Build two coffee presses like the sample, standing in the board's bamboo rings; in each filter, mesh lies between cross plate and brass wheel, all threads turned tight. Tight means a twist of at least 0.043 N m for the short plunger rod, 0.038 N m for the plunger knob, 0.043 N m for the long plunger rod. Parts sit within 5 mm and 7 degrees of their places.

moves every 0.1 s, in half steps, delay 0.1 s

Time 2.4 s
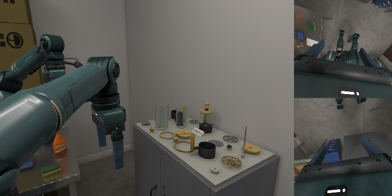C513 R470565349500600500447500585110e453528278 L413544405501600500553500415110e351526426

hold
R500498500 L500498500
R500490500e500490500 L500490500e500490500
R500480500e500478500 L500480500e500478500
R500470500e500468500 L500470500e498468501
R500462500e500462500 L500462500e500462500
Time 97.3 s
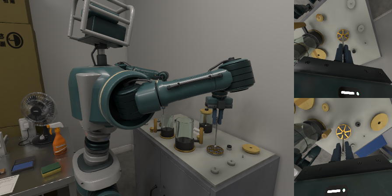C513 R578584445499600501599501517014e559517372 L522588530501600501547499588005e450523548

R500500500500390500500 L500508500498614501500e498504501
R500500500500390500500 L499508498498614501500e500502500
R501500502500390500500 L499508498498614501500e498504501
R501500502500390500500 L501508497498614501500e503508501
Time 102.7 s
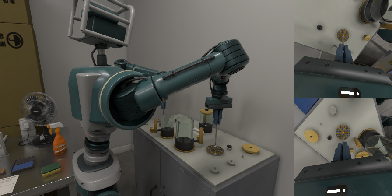C513 R578584445500600501401500489005e555505376 L522588530501600500422501437005e451519547

R500506500500454500500 L500506500500546500500
R499502503500412500500 L500506500500588500500
R501500502500392500500 L500506500500608500500e501508502
R501498502501390502500 L500506500500612500500
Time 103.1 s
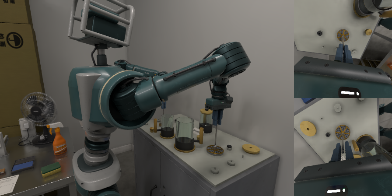C513 R578584445500600501415501448014e557508375 L522588530501600501403501476005e450520548

R500500500502388499500 L502506499500614500500
R500502500502388499500 L502506499498614501500e503508501
R502500499500388500500 L500506500498612501500
R503500501500388500500e503510498 L500506500498612501500
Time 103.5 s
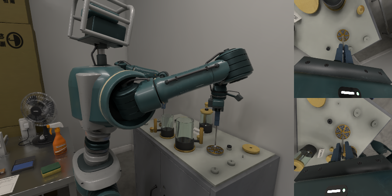C513 R578584445500600501492501400014e558512374 L522588530501600501423500564005e451521548

R501500502500388500500 L500506500498614501500
R498500501500388500500 L500506500498614501500
R500500500500388500500 L500508500498614501500e498504501
R502500499500388500500 L500508500498614501500e500502500
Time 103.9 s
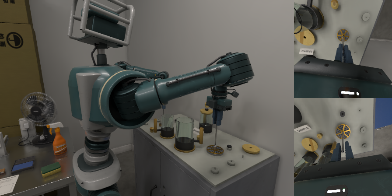C513 R578584445499600501560501420014e559515373 L522588530500600501485500599005e450522548

R500500500500388500500 L499508498498614501500e500502500
R501500502501388502500 L500508500498612501500
R501500502501388502500 L500508500498612501500
R500500500502388499500e501506494 L500508500498614501500
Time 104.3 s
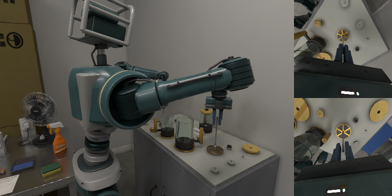C513 R578584445499600501600501491014e560518373 L522588530500600500563499577005e450523548

R500500500502388499500 L499508498500614500500
R500498500500388500500 L499508498500612500500
R500500500500388500500 L500508500498612501500
R501500502500388500500 L500508500498614501500e500500500
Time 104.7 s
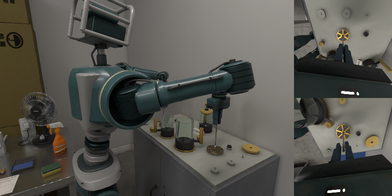C513 R578584445500600500573500568014e560520372 L522588530501600501600499506005e450525549

R502500499500388500500 L500508500500614500500
R502500499500396500486e501502502 L499508498500614500500
R500502500500434500500 L500508500501614502500
R501500502500476500500 L500508500501614502500
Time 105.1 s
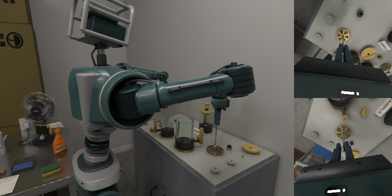C513 R578584445500600500505500600006e560521372 L522588530501600501571500430005e450525549

R501500502 L500508500500612500500
L500508500500604500500
L500508500500568500500
L500508500500526500500
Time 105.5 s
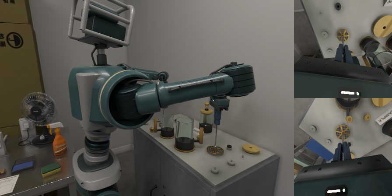C513 R578584445500600500501500600005e560521372 L522588530501600501502501400005e450526549

hold
hold
R500504500 L500508500500500500510
R500506500500506500500 L500508500500494500509
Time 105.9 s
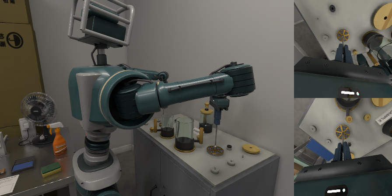C513 R578584445500600500501500600005e560521372 L522588530501600501497501400007e450527549

R500508500500544500500 L500506500500454500500e502494499
R500508500500586500500 L502500499500412500500
R500508500498608501500 L502498499502392499500
R501508502498612501500 L500500500502388499500
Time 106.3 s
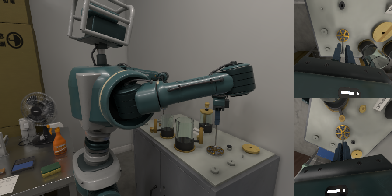C513 R578584445500600501551500586005e560520372 L522589530501600501549501413014e450526549

R498508501498612501500e498490504 L501500502500388500500e497492499
R498508501500612500500e498488504 L501500502500390500500
R500508500500612500500e498492501 L503500501500388500500
R500508500501610502500e498492501 L502500499500388500500
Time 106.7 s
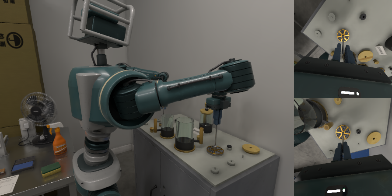C513 R578584445500600501598500521005e559518372 L522588530500600501597500478014e450524548

R499508503499610503500 L500500500500390500500
R499508503499612503500 L500500500500388500500
R499508503501612502500 L501500502502388499500
R500508500500612500500 L503500501502388499500e502494499
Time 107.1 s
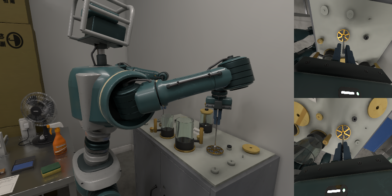C513 R578584445500600501582501443005e559516373 L522588530500600501582499557014e450524548

R502508499498612501500 L503500501500388500500
R502508499501612502500 L503500501500388500500
R502508499501612502500e495486503 L500502500500388500500e500492500
R502508499501610502500 L500502500500390500500
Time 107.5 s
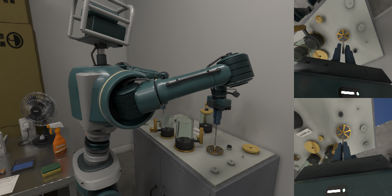C513 R578584445500600502514502401005e558513373 L522588530500600500513500599014e451523548

R502508499498612501500 L501500502502388499500
R500508500498612501500 L501500502502388499500
R502508499500612500500 L501500502500388500500e499488498
R501508497501612502500 L500500500500388500500
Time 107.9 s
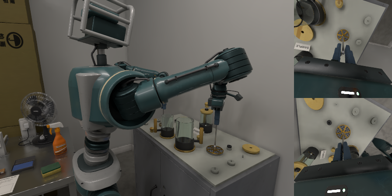C513 R578584445500600501429501429005e557509375 L522588530501600500428501569014e450521548

R499508498501612502500e493482507 L502498499500388500500
R499508498500606500500 L502500499500388500500
R499508498498566501500 L501500502500390500500
R499508498498526501500 L501500502500390500500
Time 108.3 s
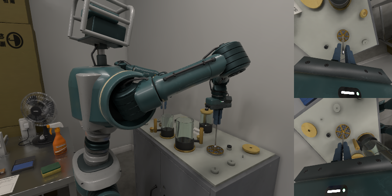C513 R578584445500600501402500480005e556506376 L522588530501600500400501504014e450520548

L501500502500388500500e501486497
R502508499 L500500500500396500500
R502508499500500500500 L500500500500434500500
hold
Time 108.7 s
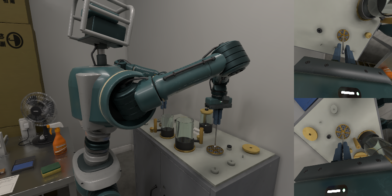C513 R578584445500600501402500482005e556506376 L522588530501600500421501439014e450518547

L503500501
L503500501500500500486
hold
hold
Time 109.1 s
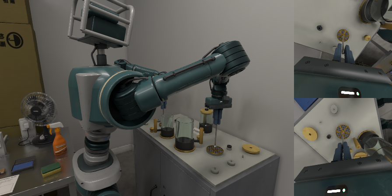C513 R578584445500600501402500482005e556506376 L522588530501600500422501438006e451518547

hold
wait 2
L500504500
L500506500500508500500
L500506500500546500500
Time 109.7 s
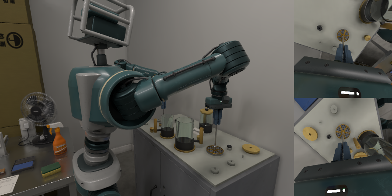C513 R578584445500600501402500482005e556506376 L522588530501600500420501440005e451518547

L500506500500588500500
L500506500500608500500
L502506499500612500500
L502506499500612500500e504504499
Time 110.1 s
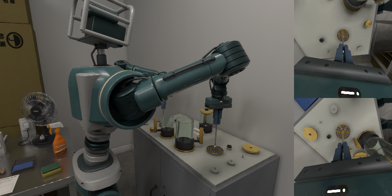C513 R578584445500600501402500482005e556506376 L522588530501600500400501507005e450521548

L500506500500614500500
L500508500500614500500
L502508499498614501500
L502508499498612501500
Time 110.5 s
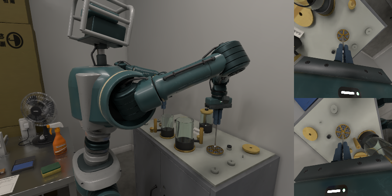C513 R578584445500600501402500482005e556506376 L522588530501600500447500585005e450522548

L500508500500614500500e498504501
L500508500498614501500e500500500
L500508500498614501500
L502508499498612501500
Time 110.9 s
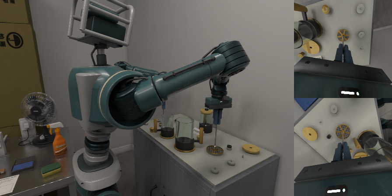C513 R578584445500600501402500482005e556506376 L522588530501600500517499599005e450522548

L499508498498612501500
L499508498500614500500
L500508500498614501500e498504501
L502508499499612503500e504504499
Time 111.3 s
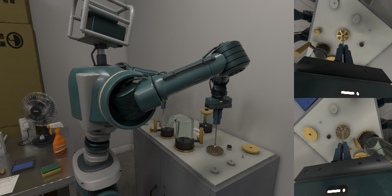C513 R578584445500600501402500482005e556506376 L522588530501600500584499554005e450524548

L501508497499612503500e504506499
L499508498498614501500e498506501
L500508500498614501500e498504501
L500508500498614501500e498504501
